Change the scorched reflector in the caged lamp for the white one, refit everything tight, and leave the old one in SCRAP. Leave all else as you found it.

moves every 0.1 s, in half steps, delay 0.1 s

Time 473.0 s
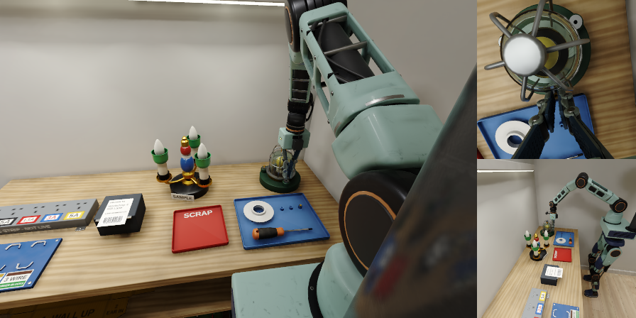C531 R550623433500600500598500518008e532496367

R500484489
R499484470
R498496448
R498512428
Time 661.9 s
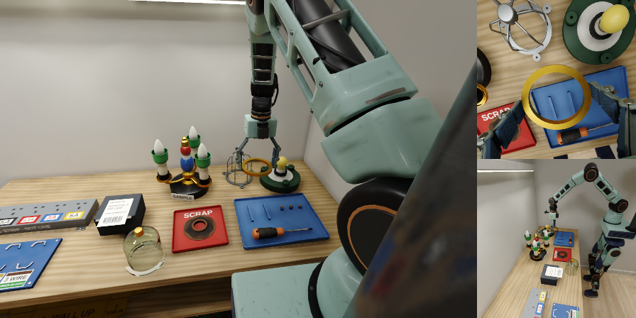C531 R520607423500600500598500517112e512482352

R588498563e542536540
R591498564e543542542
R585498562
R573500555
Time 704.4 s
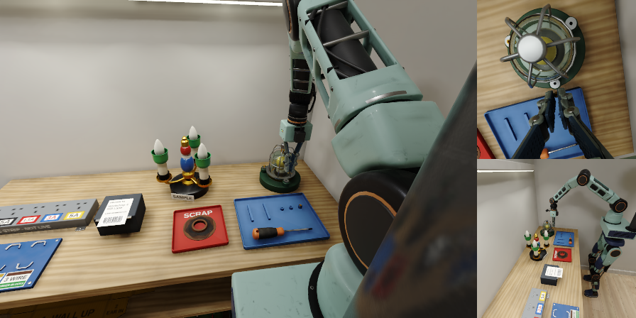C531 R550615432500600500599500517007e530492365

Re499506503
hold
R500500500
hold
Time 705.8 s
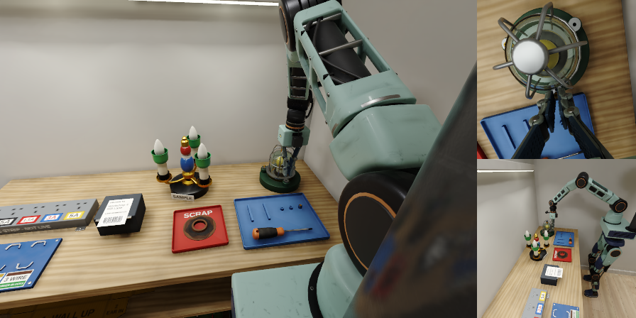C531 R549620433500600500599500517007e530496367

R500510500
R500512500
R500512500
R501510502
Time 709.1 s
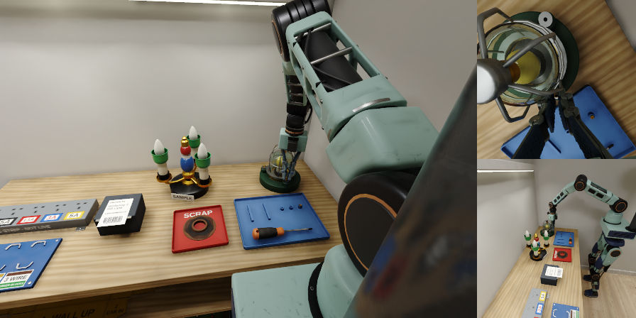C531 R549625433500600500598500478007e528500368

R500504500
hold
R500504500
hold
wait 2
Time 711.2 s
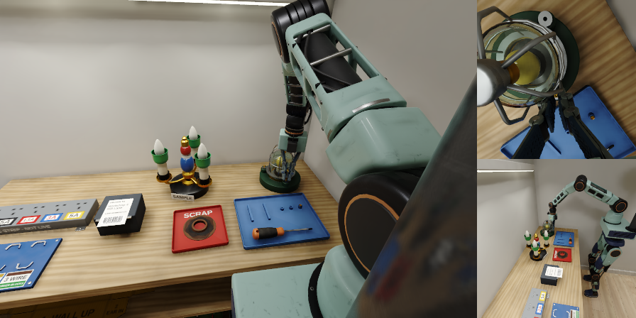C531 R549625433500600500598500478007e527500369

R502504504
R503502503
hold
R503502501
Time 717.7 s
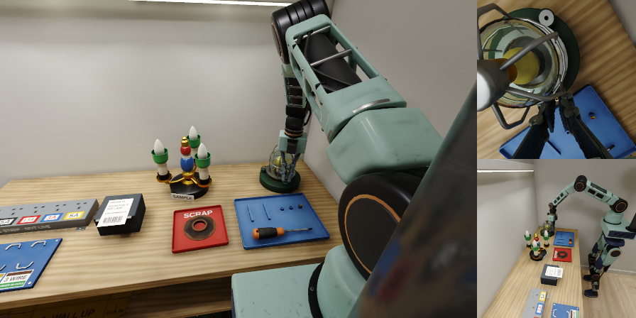C531 R549627433500600499598500478008e528501369

R501502502
R500502500
hold
R499504498
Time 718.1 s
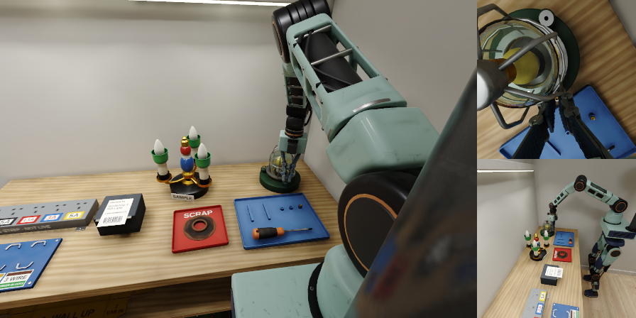C531 R549627433500600500598500478008e528500369

hold
hold
R502502499
R502504499
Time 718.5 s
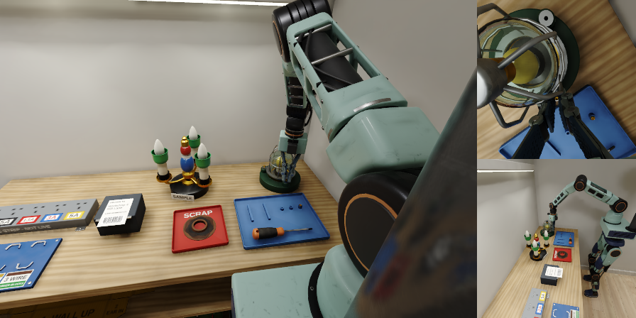C531 R549627433500600500598500478008e528500369

R502504499
R501504497
R503504497
hold
R504504494
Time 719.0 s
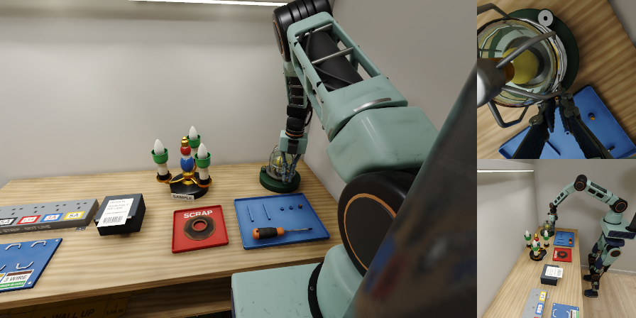C531 R550627433500600500598500478008e528500368

R502504490
hold
R500500500500500500500
hold
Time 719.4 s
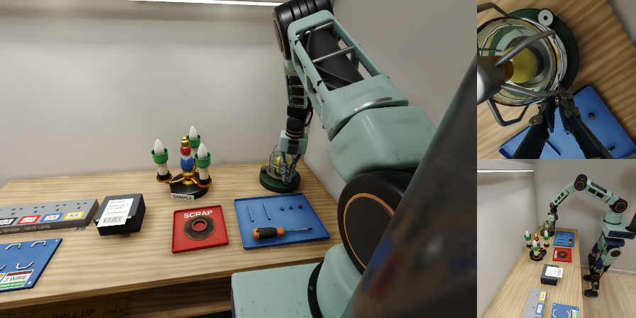C531 R549627432500600501598501478008e528499368

hold
hold
hold
R500500500500498500500
R500500500500486500500
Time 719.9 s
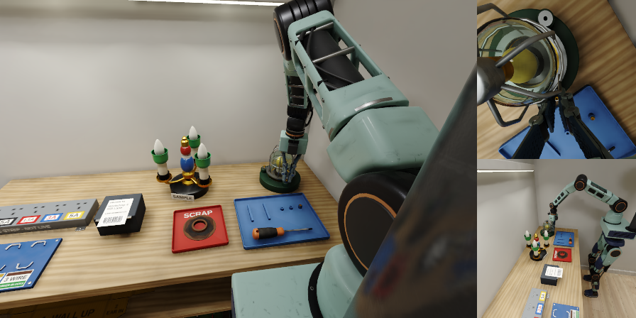C531 R550627432500600501598501478008e528499368

R500500500500472500500
R500500500500466500500
R500500500500466500500
R500500500500466500500
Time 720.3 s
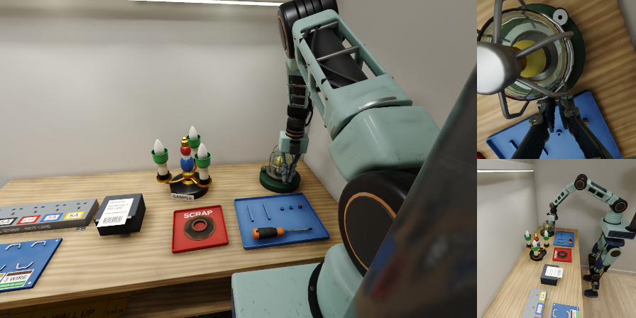C531 R549627432499600501600501499008e530499368

R500500500500468500500
R500502500500480500500
R500504500500496500500
R500504500500514500500
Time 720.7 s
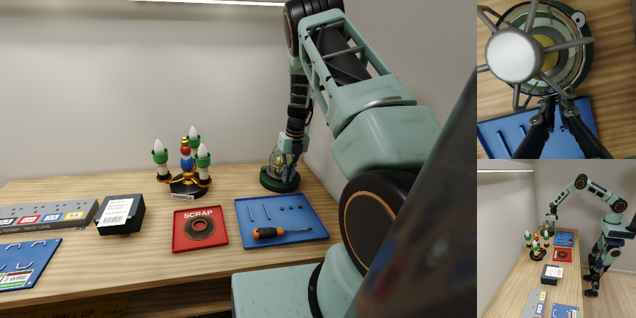C531 R549627432499600501599501517008e532498368

R500504500500528500500
R500504500500536500500
R500504500500536500500
R500504500500536500500
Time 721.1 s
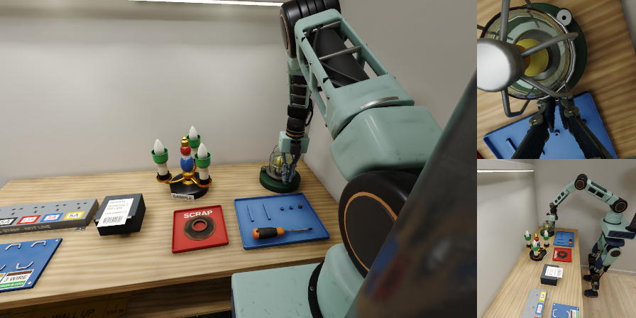C531 R550627432499600501600501497008e531499368

R500502500500534500500
R500498500500522500500
R500494500
R500494500
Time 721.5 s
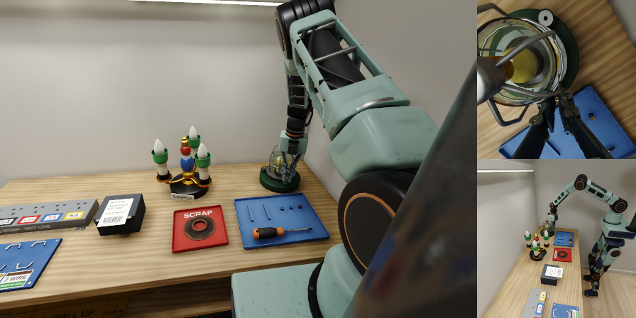C531 R550626432499600501598501478008e529499368

hold
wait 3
R500502500
R500504500
R500506500
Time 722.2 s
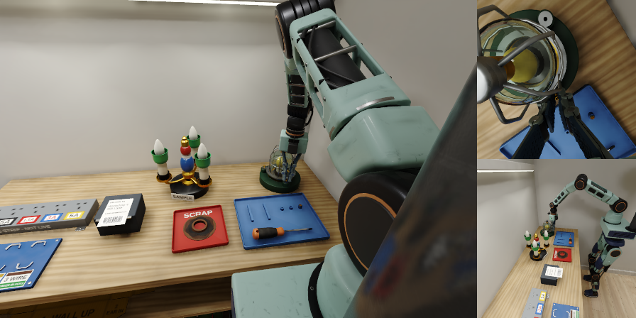C531 R550626432500600501598501478008e529499368

hold
R500504500
R500504500
hold
R500506500
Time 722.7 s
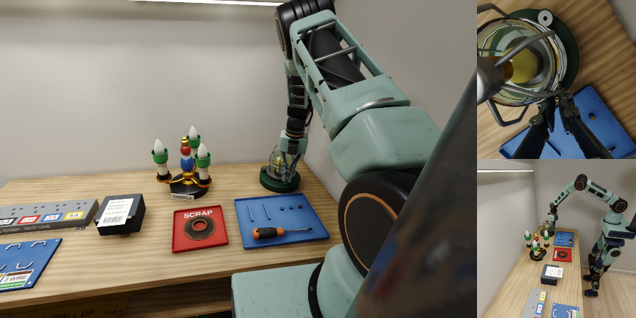C531 R550627432499600501598501478008e529499368

hold
R500504500
R502504499
R501504497
R499504498
R497504499
hold
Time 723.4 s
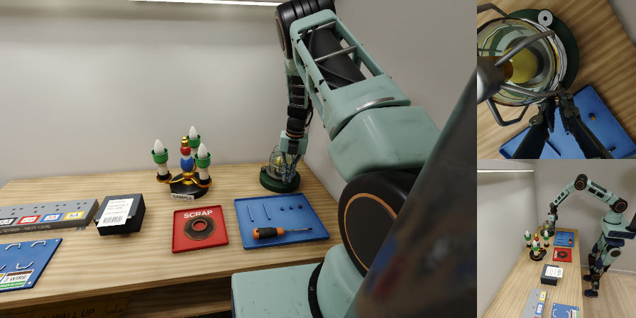C531 R550627432500600501598501478008e529499368

R498504501
R501504502
hold
R503504501
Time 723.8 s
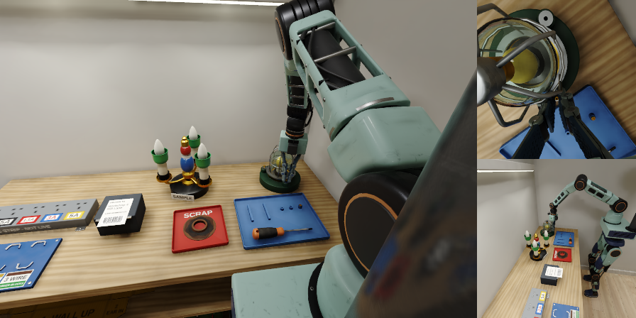C531 R549627433499600501598501478008e529499368

R504504500
hold
R505504498
R505504496
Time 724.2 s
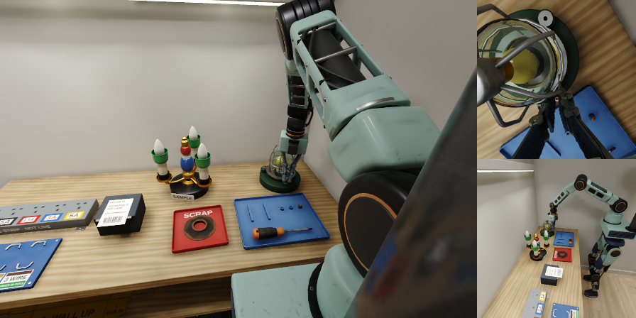C531 R550627433499600501598501478008e529499368

R506504493
hold
R504506494
hold
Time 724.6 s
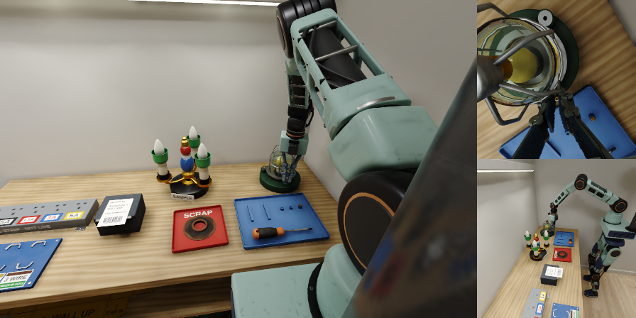C531 R550627432499600502598501478008e530498368

R502504495
R500504496
hold
R499504498
hold
R497506499
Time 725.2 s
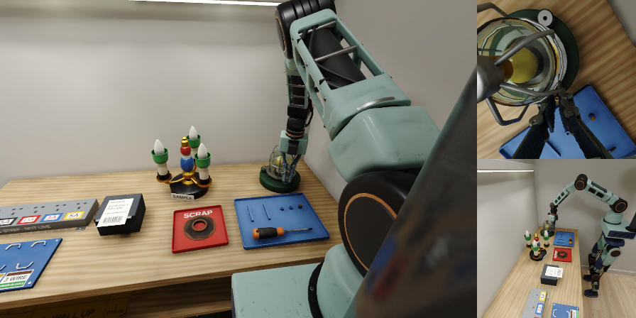C531 R550627432499600502598501478008e529499368

R498506501
R497504499
hold
R496504500
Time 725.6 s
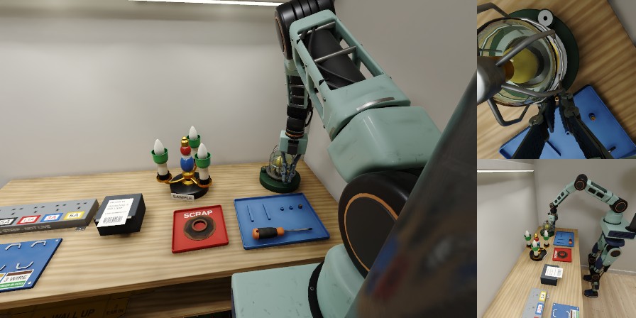C531 R549627432500600501598501478008e529499368

hold
R496504502
R497504503
hold
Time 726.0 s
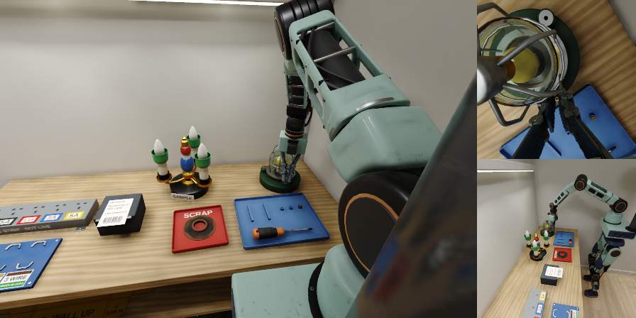C531 R549627433500600501598500478008e529499368

R496504506
R497504508
R500504509
R500502500500500500500
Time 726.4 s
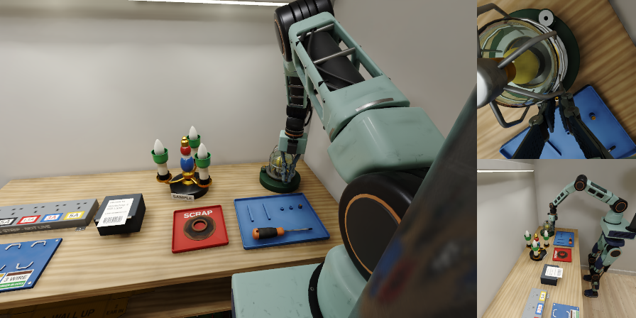C531 R549627433500600500598500478008e529500369

hold
hold
hold
hold
R500500500500486500500
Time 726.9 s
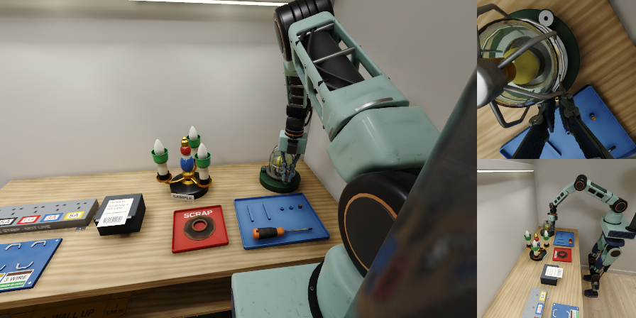C531 R549627433500600500598500478008e529500368

R500498500500470500500
R500498500500464500500
R500498500500466500500
R501500502500466500500
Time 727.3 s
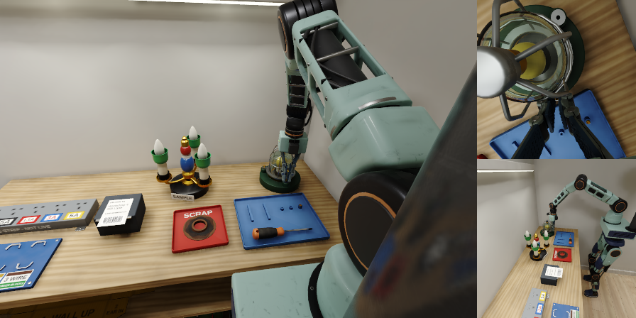C531 R549626433500600500600500496008e530499368

R500500500500468500500
R500502500500480500500
R500502500500496500500
R501502502500514500500
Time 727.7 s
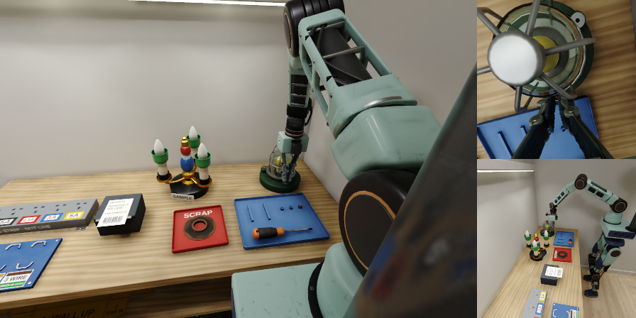C531 R549627433500600500598500517008e533498369

R498502501500528500500
R498502501500534500500
R500502500500536500500
R500502500500536500500
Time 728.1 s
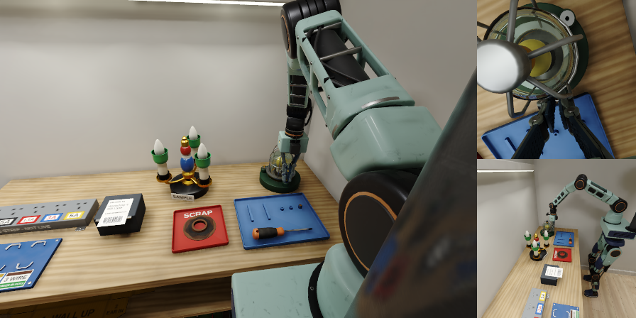C531 R549627433500600500600500497008e531499369

R500502500500532500500
R500498500500520500500
R500492500
hold
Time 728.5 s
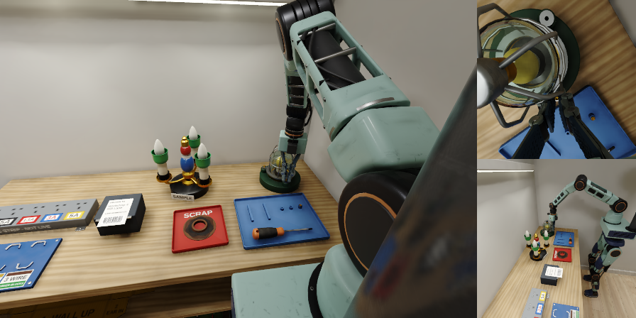C531 R549627433500600500598500478008e529499368

hold
hold
R499490498
R499480494
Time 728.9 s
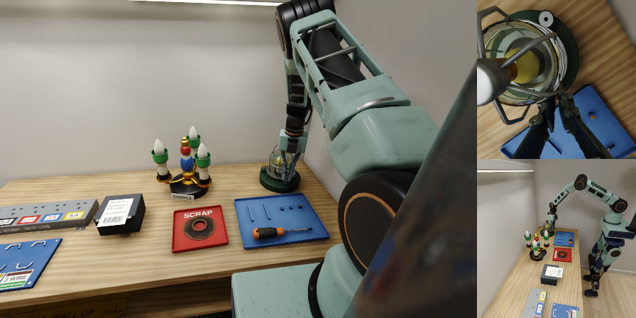C531 R549625433500600500597500478008e529498368

R502478475
R504488452
R504502428
R505516414e498462477
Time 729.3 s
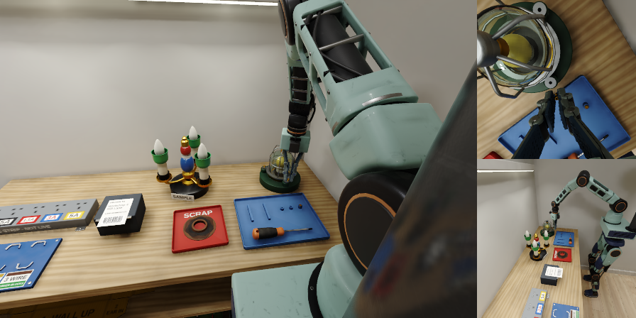C531 R550622423500600501597500478008e529490363

R505528423e500478487
R507532442e506492495
R505530467e506504504
R500522487
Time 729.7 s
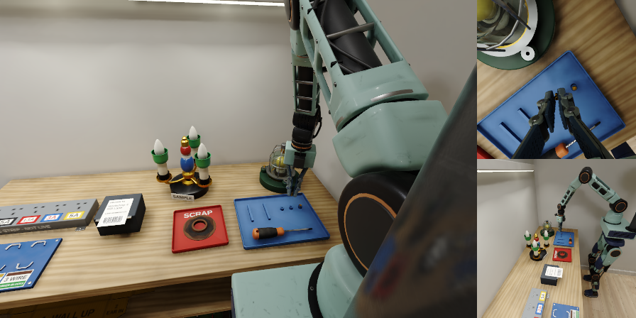C531 R551629410500600501597500478008e530487362

R498514496
R500508500
hold
hold
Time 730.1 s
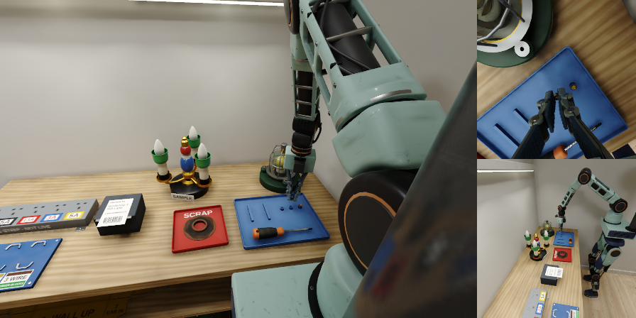C531 R551631409500600500598500478008e530489363

hold
R499500498
R499502494
R498504490
R500506489
R500506489
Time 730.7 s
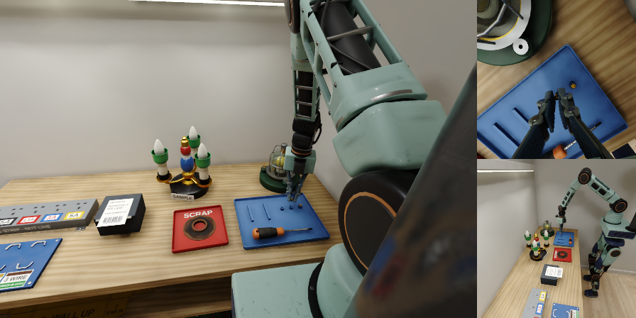C531 R551631408500600500598500478008e530488363

R498506490
R498504490
R498504490
R499506494
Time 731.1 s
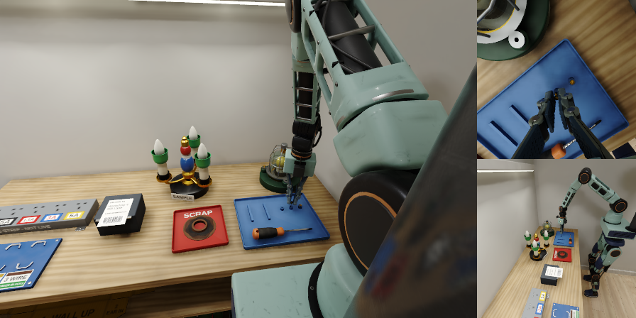C531 R550632406500600500597500478008e531488362

R501508497
R500508500
R501506502
R501506502
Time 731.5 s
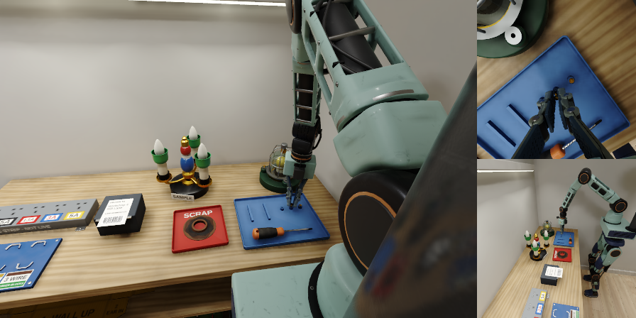C531 R550634405500600500597500478008e531489363

R501506502
R501504502
R501504502
R501504502
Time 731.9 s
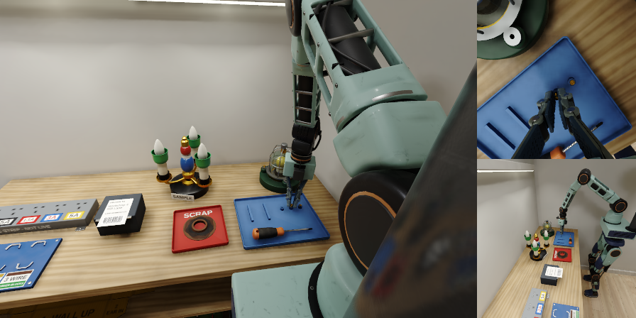C531 R551635406500600500597500478008e531490364

R501504502
R499504503
R499506503
R499506503
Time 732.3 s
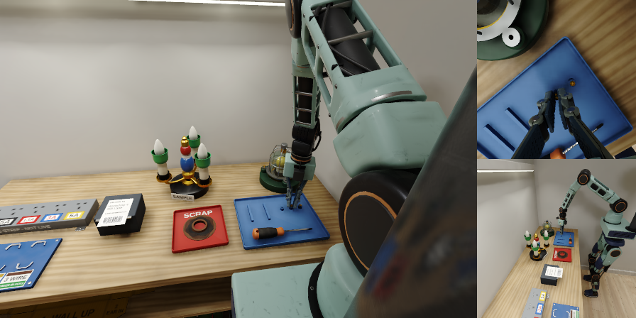C531 R551636406500600500597500478008e531491364

R500500500
hold
hold
hold
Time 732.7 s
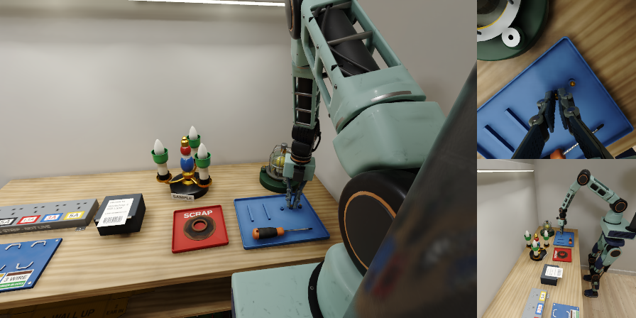C531 R551636406500600500597500478008e531491364

hold
hold
R501500502500500500514
hold
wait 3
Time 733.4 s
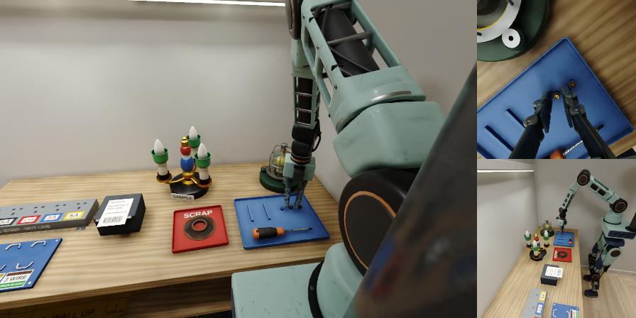C531 R551636406500600500597500478022e531491364

R500492500
R498478501500500500525
R499454507500498500500
R499428518500494500500
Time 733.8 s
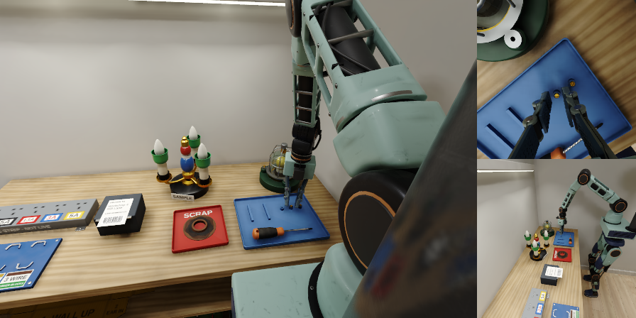C531 R550633406500600500598500478025e531488362

R497408532500492500500
R496400544500490500500
R494402555500486500500
R495412566500482500500
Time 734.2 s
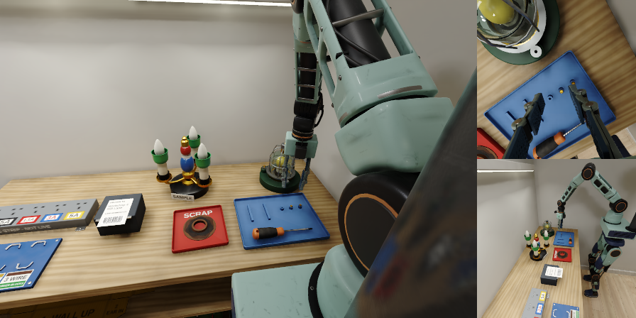C531 R550615413500600501599500483047e529480356

R495424581500480500500
R494436593499476498500
R491446596499476498500
R491452596500476500500
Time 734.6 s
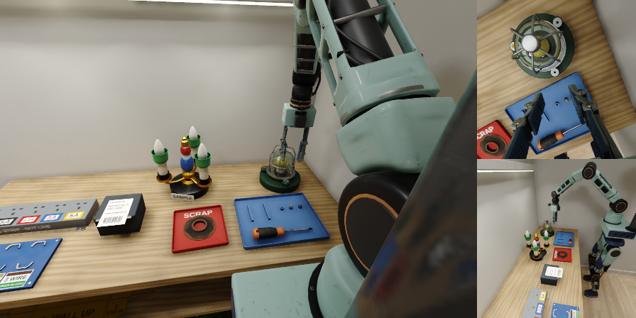C531 R548596432500600500600500501047e530483359

R493462587501478502500
R494476569501482502500
R496494544500488500500
R498512521
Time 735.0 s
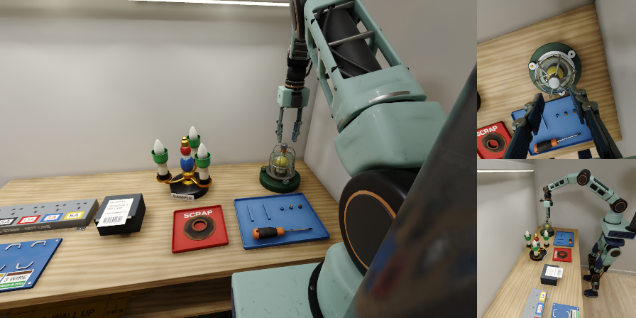C531 R547589448500600500599500515047e534492365

R499518507
R499510503503500501500
hold
R500500500
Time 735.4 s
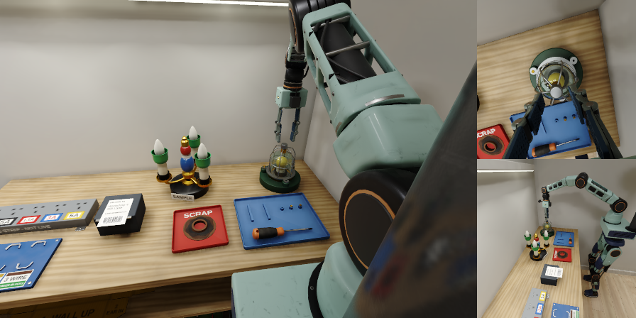C531 R546591451500600500599500517047e534496368

hold
hold
R500500500500500500475
R500494496
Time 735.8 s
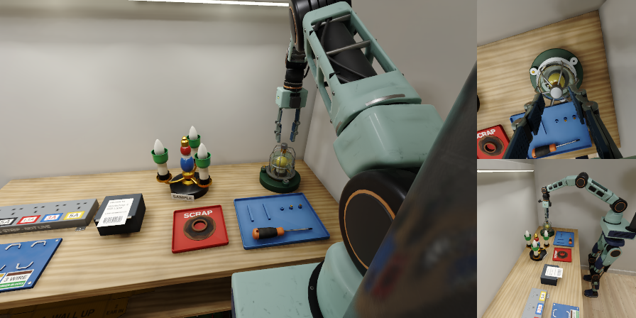C531 R546591451500600500598500517045e534496367

R500490487
R503500468e485468481
R506518445
R506532422
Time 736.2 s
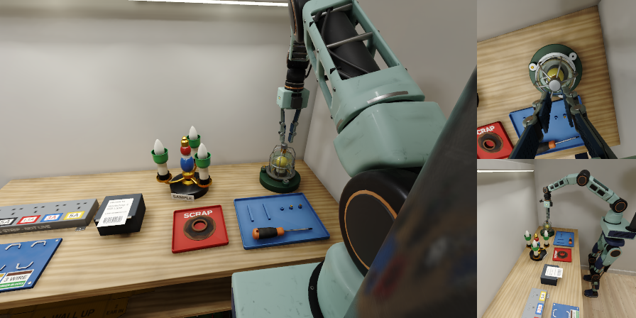C531 R547592444500600500599500517022e532489363

R508542406
R509548399
R511554403
R510568412
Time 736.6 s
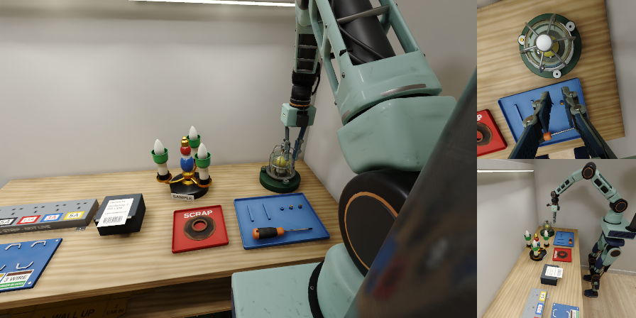C531 R549601426500600501598500517022e531480357

R507580424
R504590437
R505594449
R503582463
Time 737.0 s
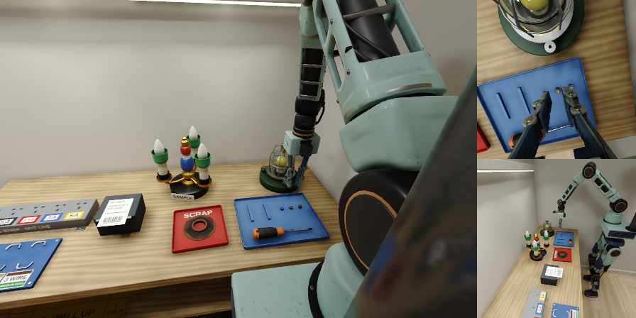C531 R551619410500600500598500517022e533479356

R502564475
R500544487
R500528496
R502516499
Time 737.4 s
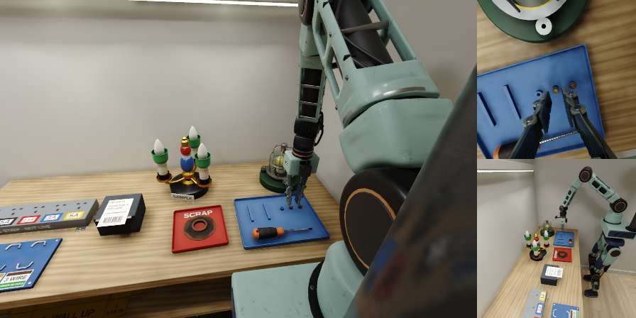C531 R551632405500600500598500517022e536487362

hold
R500502500
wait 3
R498508501
R496514502
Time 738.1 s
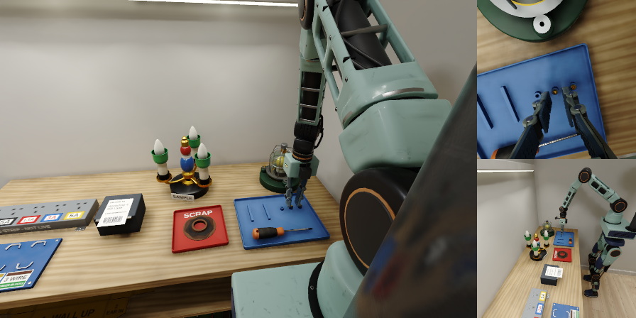C531 R551633405500600500599500517022e536487363

R496516502
R498512501
hold
hold
